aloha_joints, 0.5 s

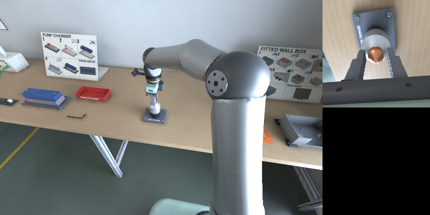R joints -15 28 22 87 -11 67 -49, 511 282 121, 0 0 -100, 100 -4 0, 35. Torso joints 431. Base. Head 10 46. Camera 12 164 594, 69 12 -72, 17 -99 0
[-0.265, 0.490, 0.387, 1.520, -0.195, 1.169, -0.848, 0.32, 0.431, 0.000, 0.000, 0.000, 0.168, 0.798]

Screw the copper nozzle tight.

[-0.114, 0.531, 0.611, 1.519, -0.318, 1.192, -1.822, 0.32, 0.431, 0.000, 0.000, 0.000, 0.168, 0.797]
